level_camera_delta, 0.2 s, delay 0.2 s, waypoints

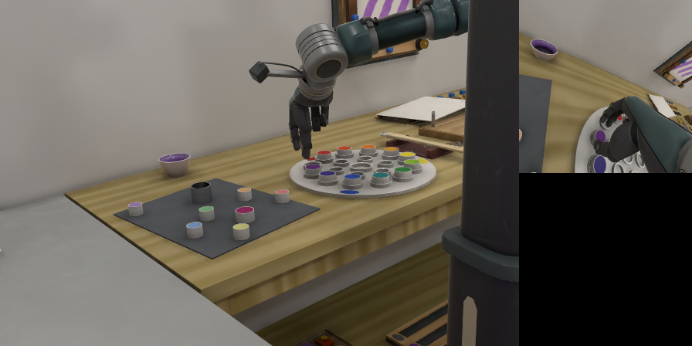R 62 300 1061, -1 100 6, -12 -7 99, 32, tips 16 23 125, 23 70 126, 6 70 125, -10 40 66, -22 39 60. Base. Camera 372, -2 31 95, 100 7 0

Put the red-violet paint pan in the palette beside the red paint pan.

R442495410496479500499t500500500i500500500m500500500r500500500l500500500 B500500501
